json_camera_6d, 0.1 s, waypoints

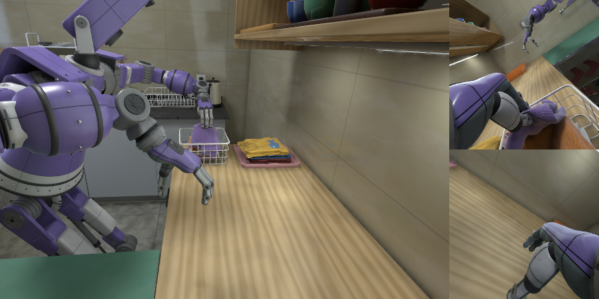R -93 101 596, -4 92 38, 100 4 2, 83, tips 15 -2 124, 21 95 125, 4 96 126, -12 96 122. L -96 -111 1212, 6 100 1, -24 0 97, 2, tips 16 -35 125, 22 -52 126, 4 -52 127, -13 -47 122. Base. Camera 528, 4 -92 -38
{"right": {"position": [-0.093, 0.101, 0.596], "rotation": [-0.002, -0.385, 0.923, 0.999, 0.037, 0.018], "gripper": 0.083, "thumb": [0.015, -0.002, 0.124], "index": [0.021, 0.095, 0.125], "middle": [0.004, 0.096, 0.126], "ring": [-0.012, 0.096, 0.122]}, "left": {"position": [-0.096, -0.111, 1.212], "rotation": [-0.970, 0.059, -0.236, -0.237, -0.001, 0.972], "gripper": 0.002, "thumb": [0.016, -0.035, 0.125], "index": [0.022, -0.052, 0.126], "middle": [0.004, -0.052, 0.127], "ring": [-0.013, -0.047, 0.122]}, "base": [0.000, 0.000, 0.000]}

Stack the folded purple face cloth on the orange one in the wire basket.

{"right": {"position": [-0.093, 0.101, 0.596], "rotation": [-0.002, -0.387, 0.922, 0.999, 0.039, 0.019], "gripper": 0.083, "thumb": [0.015, -0.002, 0.124], "index": [0.021, 0.096, 0.125], "middle": [0.004, 0.096, 0.126], "ring": [-0.012, 0.096, 0.121]}, "left": {"position": [-0.104, -0.105, 1.245], "rotation": [-0.970, 0.060, -0.236, -0.236, -0.005, 0.972], "gripper": 0.000, "thumb": [0.021, -0.077, 0.101], "index": [0.018, -0.024, 0.112], "middle": [0.005, -0.036, 0.118], "ring": [-0.013, -0.047, 0.122]}, "base": [0.000, 0.000, 0.000]}
